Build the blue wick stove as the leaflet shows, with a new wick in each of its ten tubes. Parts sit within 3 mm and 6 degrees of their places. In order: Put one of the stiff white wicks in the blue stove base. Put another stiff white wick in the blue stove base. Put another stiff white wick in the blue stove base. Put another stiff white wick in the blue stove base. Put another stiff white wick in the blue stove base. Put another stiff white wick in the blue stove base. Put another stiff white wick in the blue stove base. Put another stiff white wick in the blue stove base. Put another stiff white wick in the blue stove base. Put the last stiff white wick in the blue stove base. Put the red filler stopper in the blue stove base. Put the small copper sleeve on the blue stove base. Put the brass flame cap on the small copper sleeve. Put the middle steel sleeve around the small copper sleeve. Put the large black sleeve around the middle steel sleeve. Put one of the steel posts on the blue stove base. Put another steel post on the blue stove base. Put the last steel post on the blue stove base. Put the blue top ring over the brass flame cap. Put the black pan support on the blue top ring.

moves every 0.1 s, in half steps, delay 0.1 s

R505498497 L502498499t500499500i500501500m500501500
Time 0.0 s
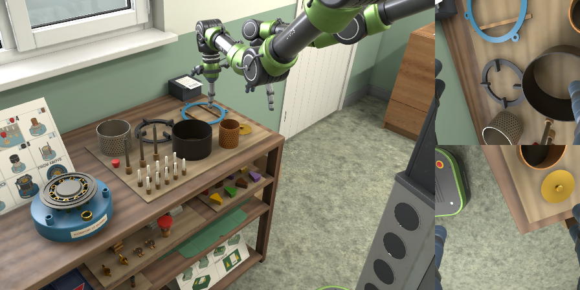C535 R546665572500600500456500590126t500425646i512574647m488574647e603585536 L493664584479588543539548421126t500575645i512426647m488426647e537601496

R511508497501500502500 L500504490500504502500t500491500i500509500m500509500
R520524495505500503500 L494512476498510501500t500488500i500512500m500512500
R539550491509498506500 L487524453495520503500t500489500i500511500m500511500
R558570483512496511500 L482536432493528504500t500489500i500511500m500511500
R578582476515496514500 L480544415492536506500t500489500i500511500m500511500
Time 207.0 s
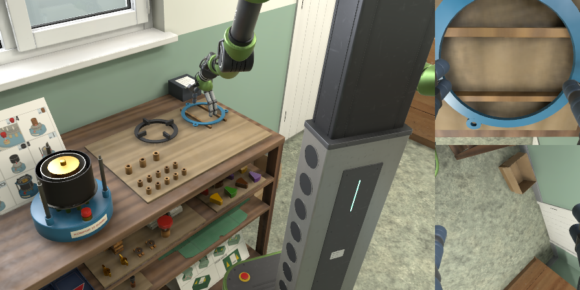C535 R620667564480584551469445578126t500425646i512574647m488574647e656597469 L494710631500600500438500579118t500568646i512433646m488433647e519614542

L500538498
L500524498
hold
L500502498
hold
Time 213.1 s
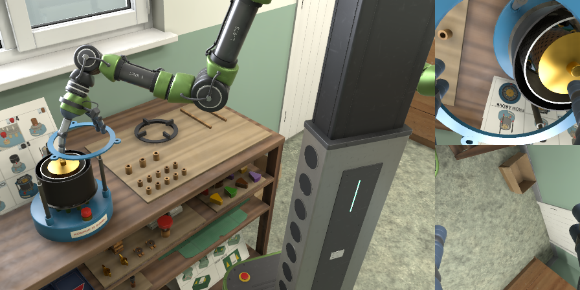C535 R620667563480584551469445578126t500425646i512574647m488574647e655597469 L405665494500600501445501417126t500574646i512429647m488430647e501622500

L450506409498468500500
L464508436498478501500
L482506465
hold
hold
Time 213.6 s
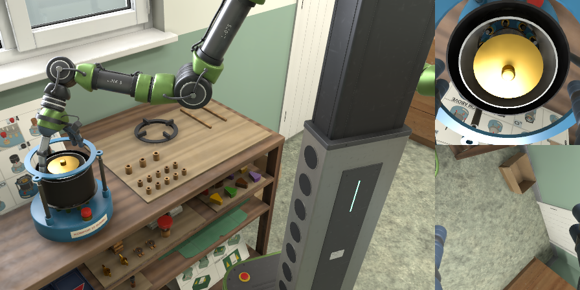C535 R620667563480584551469445578126t500425646i512574647m488574647e655597469 L396667478500600501461501408126t500574646i512429647m488430647e489618496

hold
hold
hold
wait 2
L503496503
hold
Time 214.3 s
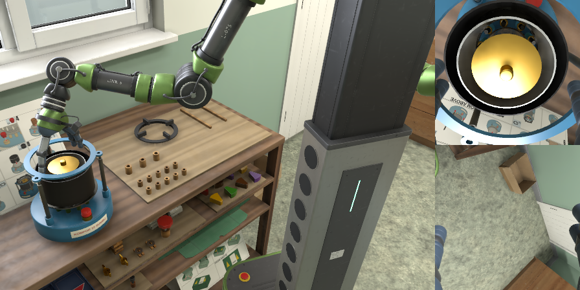C535 R620667563480584551469445578126t500425646i512574647m488574647e655597469 L396667478499600500461500408126t500574646i512429647m488430647e489618496

L503496503
hold
hold
L501500502500498500500
L503504503
L503506503
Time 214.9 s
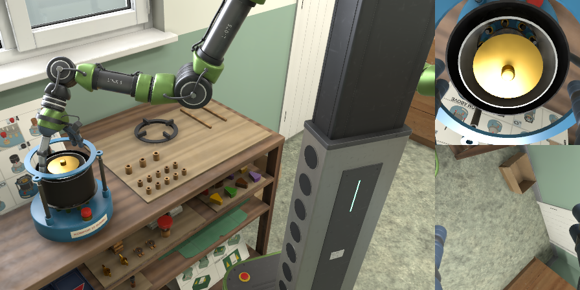C535 R620667563480584551469445578126t500425646i512574647m488574647e655597469 L396667479499600500461500408126t500574646i512429647m488430647e489618496

L504508501
L502510500
L502512500
L502514500
L502514500
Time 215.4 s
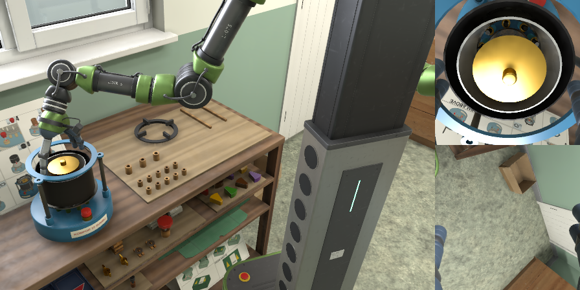C535 R620667563480584551469445578126t500425646i512574647m488574647e655597469 L396669479500600500462500408126t500574646i512429647m488430647e489618496

hold
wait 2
L502498500t500498500i500504500m500503500
L501496502t500495500i500505500m500504500
Li500505500
L501494502t500495500
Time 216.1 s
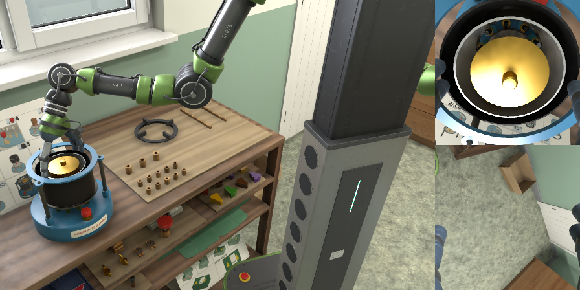C535 R620667563480584551469445578126t500425646i512574647m488574647e656597469 L396671479500600501462500408124t500572645i512431647m488432647e489618496

L504484501500502500500t500494502i500505501m500504501
L505472505500506500500t500499500i500501500m500500499
L512468526500516500500i500499500
L518474552500528500500
L529478583500538500500m500499500
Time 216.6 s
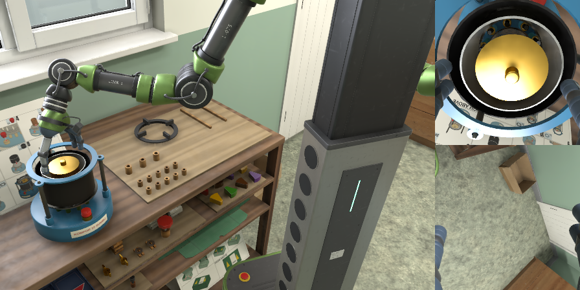C535 R620667563480584551469445578126t500425646i512574647m488574647e655597469 L396668480500600500459500409115t500567646i512435647m488435647e490618497

L535478608500544500500
L540478621500544500500
L542482628500542500500
L546490629500540500500
L551500628500536500500
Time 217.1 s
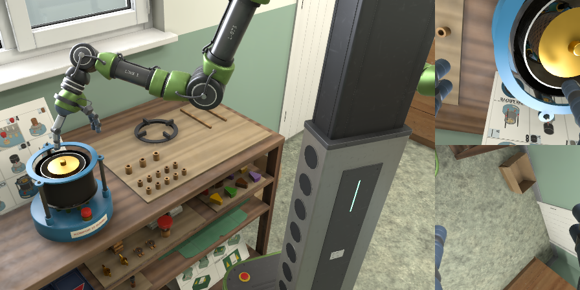C535 R620667563480584551469445578126t500425646i512574647m488574647e656597469 L403663502500600500434500425117t500567646i512434647m488434647e499621502

L554512625502532499500
L556522623502528499500
L557534619502526499500
L558544615500522500500
L558552613500520500500
